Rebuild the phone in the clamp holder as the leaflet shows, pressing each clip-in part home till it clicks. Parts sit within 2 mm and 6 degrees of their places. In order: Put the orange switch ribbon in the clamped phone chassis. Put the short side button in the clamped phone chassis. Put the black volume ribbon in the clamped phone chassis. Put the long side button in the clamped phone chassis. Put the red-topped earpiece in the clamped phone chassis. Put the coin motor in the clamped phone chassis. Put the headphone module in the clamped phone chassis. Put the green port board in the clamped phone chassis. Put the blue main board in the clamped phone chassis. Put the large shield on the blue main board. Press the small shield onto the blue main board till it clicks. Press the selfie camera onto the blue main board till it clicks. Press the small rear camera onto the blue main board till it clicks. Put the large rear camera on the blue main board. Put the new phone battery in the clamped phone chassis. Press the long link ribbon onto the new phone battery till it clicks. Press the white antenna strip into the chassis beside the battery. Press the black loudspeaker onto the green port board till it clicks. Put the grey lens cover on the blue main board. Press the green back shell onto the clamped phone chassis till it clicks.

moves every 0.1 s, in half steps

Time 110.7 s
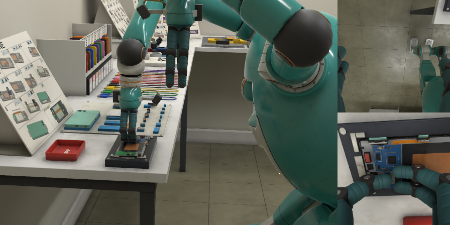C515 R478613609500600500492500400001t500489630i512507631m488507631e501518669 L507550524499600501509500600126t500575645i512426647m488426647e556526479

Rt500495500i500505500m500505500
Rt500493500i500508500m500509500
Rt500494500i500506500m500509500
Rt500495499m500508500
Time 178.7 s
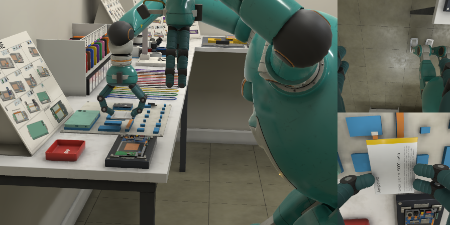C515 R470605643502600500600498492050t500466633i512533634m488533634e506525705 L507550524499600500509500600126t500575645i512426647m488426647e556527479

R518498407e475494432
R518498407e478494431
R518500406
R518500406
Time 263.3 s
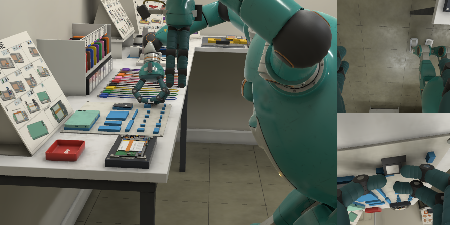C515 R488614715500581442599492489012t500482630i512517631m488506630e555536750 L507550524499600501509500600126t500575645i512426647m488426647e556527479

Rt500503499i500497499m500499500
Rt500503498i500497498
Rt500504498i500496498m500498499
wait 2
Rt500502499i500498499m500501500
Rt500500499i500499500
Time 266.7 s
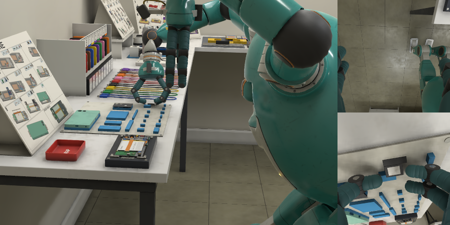C515 R487615716499589454598492483028t500477630i512523631m488522631e556535749 L507550524499600501509500600126t500575645i512426647m488426647e556527479

hold
hold
R503500501499500498500
R503502501
R503502501
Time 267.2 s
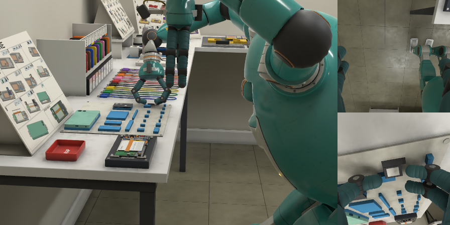C515 R488615716500589454598491483028t500477630i512523631m488522631e556535749 L507550524499600501509500600126t500575645i512426647m488426647e556527479

hold
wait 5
R498500501
R497500499500502500500
hold
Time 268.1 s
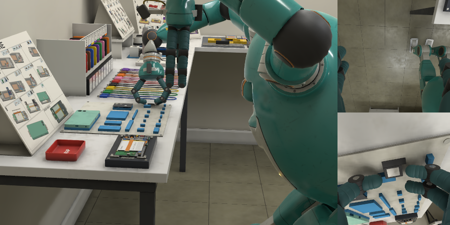C515 R488615716500589454598491482028t500477630i512523631m488522631e556535749 L507550524499600501509500600126t500575645i512426647m488426647e556527479

R500500500
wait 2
Rt500505500i500494500m500495500
hold
Rt500505500i500494499m500495500
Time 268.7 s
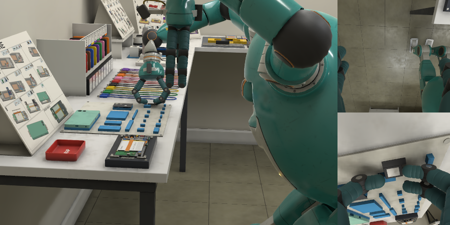C515 R488615716500589454598491482020t500481630i512518631m488518631e556535750 L507550524499600501509500600126t500575645i512426647m488426647e556527479

Rt500503500i500494499m500495500
Rt500502500i500494500m500495500
Rt500498500i500499500m500495500
R500500500i500500499m500495500
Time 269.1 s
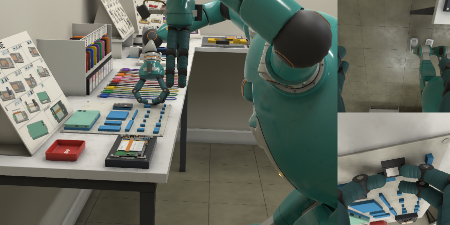C515 R488615716500589454598491482016t500481630i512516631m488513631e556535750 L507550524499600501509500600126t500575645i512426647m488426647e556527479

R500496500m500495500
R500490500m500495500
R500482500m500495500
R499478498t500502500m500499500
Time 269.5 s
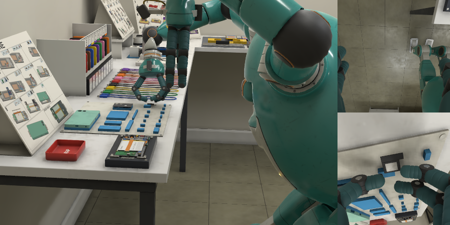C515 R488612716500589454598491482014t500480630i512516631m488507631e557535750 L507550524499600501509500600126t500575645i512426647m488426647e556527479

R499472489503498501500t500505499i500498500m500499499
R499468478t500505500i500497500m500497500
R497466460504500498500t500506500i500495500e496486495
R493470439505500497500t500505500i500495500
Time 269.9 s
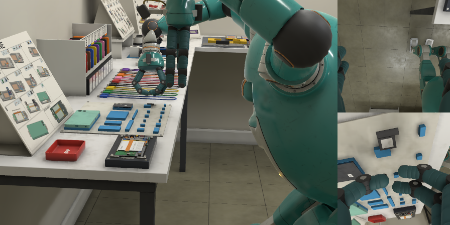C515 R487606710500590456598491482005t500486630i512513631m488505631e557533749 L507549524499600500509500600126t500575645i512426647m488426647e556527479

R490482417509500500500t500505500i500495500
R491496400509500500500t500505500i500495500
R489498392509500500500t500505500i500495500
R490498390510500498500t500505500i500495500
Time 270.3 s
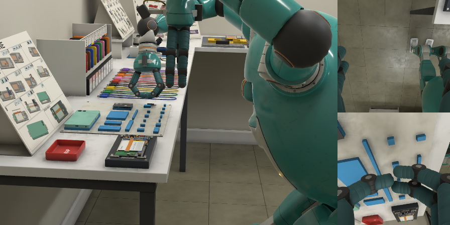C515 R485604688500593463598492482000t500492630i512507631m488504631e548532746 L507549524499600500509500600126t500575645i512426647m488426647e556527479

R490498390510500498500t500501499i500499499m500499499e426490464
R489500392511500499500t500502498i500498499m500498499
R489500392511500499500
R491500392509500500500m500498499
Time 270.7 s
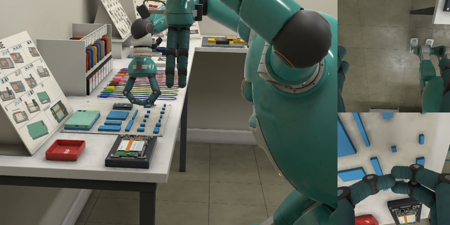C515 R482604664502596471598492481000t500493629i512505630m488503630e531530737 L507549524499600500509500600126t500575645i512426647m488426647e556527479

R491500392509500500500
R488500391511500499500t500501500e420486418
R489500392511500499500m500499500e423486406
R489498392509500500500e433490403
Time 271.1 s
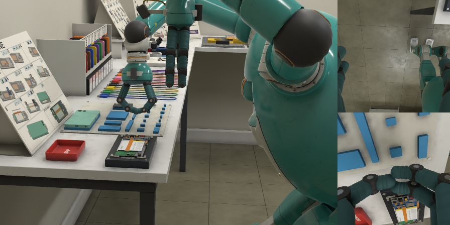C515 R480604641503598478598493481000t500493629i512505630m488503630e513528719 L507549524499600500509500600126t500575645i512426647m488426647e556526479

R489500392509500500500e442490399
R490500394511500499500m500499499
R489498392511500499500
R488500391511500499500
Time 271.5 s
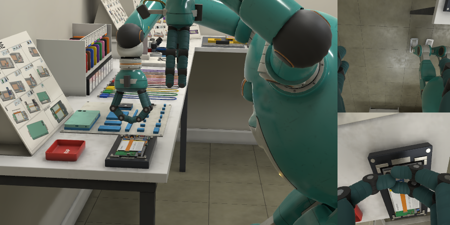C515 R477604617504599486598494480000t500494629i512505630m488503630e501527695 L507549524499600500509500600126t500575645i512426647m488426647e556527479

R489500392509500500500
R491500392509500500500
R491500392511500499500
R490500394511500499500
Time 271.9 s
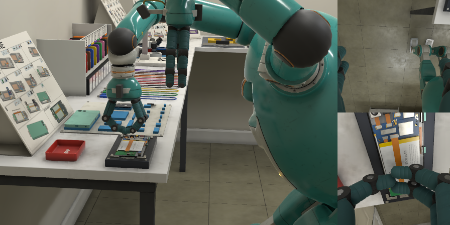C515 R475604597505600493598494480000t500494629i512505630m488503630e497529668 L507549524499600500509500600126t500575645i512426647m488426647e556527479

R492500411509500500500
R494502430505500502500
R496510453503500501500
R496520473
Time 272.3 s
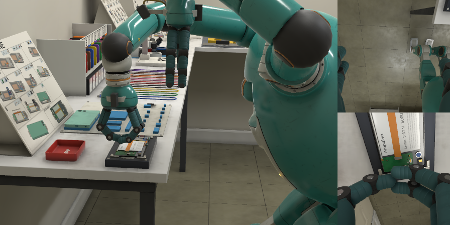C515 R474606580506600499598494480000t500494629i512505630m488503630e500534648 L507549524499600500509500600126t500575645i512426647m488426647e556527479

R497524488501498502500
R498518496
R500512500
R500510500
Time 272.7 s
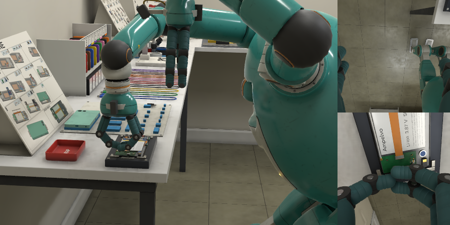C515 R474609579505600499598495481000t500494629i512505630m488503630e500536646 L507550524499600500509500600126t500575645i512426647m488426647e556527479

hold
hold
hold
R500494500t500499500i500502500m500501500
R500488500t500493501i500508501m500508501
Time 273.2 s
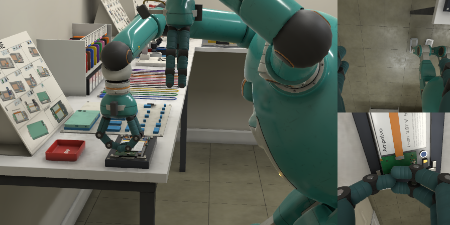C515 R474610579505600499598495481000t500494629i512505630m488503630e500537646 L507550524499600501509500600126t500575645i512426647m488426647e556527479

R500482500t500486501i500515501m500516500
R501478502t500485502i500515501m500517500
R501484513t500489501
R501492526497502499500t500495500i500505500e496478533
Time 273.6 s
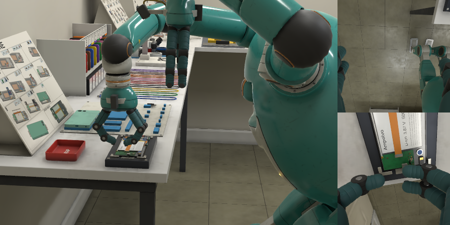C515 R474606580505600499598495481024t500478631i512520631m488520631e500534647 L507550524499600501509500600126t500575645i512426647m488426647e556527479

R503496549494502501500e488476563
R508498574494500501500t500500499
R510500601491500500500
R511500623487500500500
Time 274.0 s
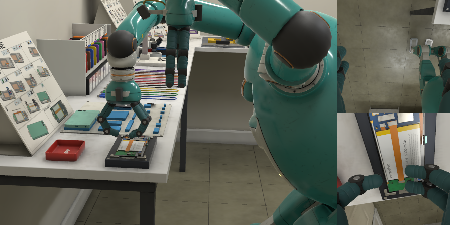C515 R475605596504600494598495480028t500477630i512522631m488522631e497529667 L507550524499600501509499600126t500575645i512426647m488426647e556527479

R511500632487500500500
R511500632487500500500
R513500631487500500500
R513500631488500499500e554500638
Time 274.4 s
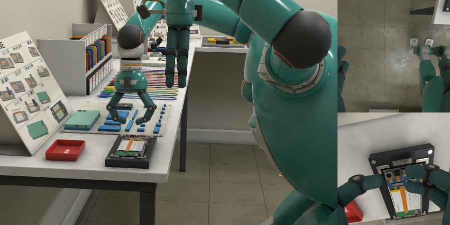C515 R478605624502598483598494480028t500477630i512522631m488522631e503528700 L507550524499600501509499600126t500575645i512426647m488426647e556527479

R513500631488502499500e567500628
R513502631489502501500e577508621
R513502631489500501500e588510613
R511500632487500501500e595512599
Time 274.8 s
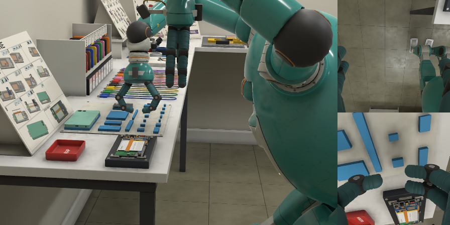C515 R481605653501597474598494480028t500477630i512522631m488522631e520529727 L507550524499600501509499600126t500575645i512426647m488426647e556526479

R512502634487500500500e601514588
R511498632487500500500e599508571
R511500632489500501500
R511500632489500501500
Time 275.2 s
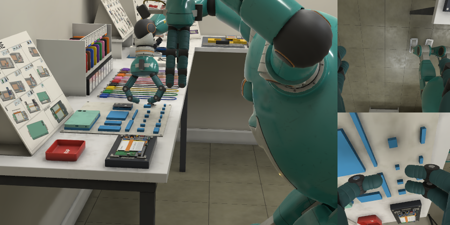C515 R484605682500593464598493481028t500477630i512522631m488522631e542531744 L507549524499600501509499600126t500575645i512426647m488426647e556527479

R511502632487500501500
R511504627487500501500
R509512608491500500500
R507520585494498501500
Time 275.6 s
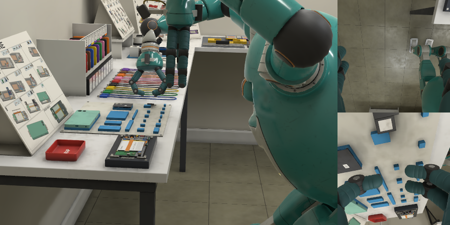C515 R487606708499590456598491481028t500477630i512522631m488522631e556533749 L507549524499600501509499600126t500575645i512426647m488426647e556527479

R505526557496498500500
R503526534498500501500
R501522515
R502518504500500500500
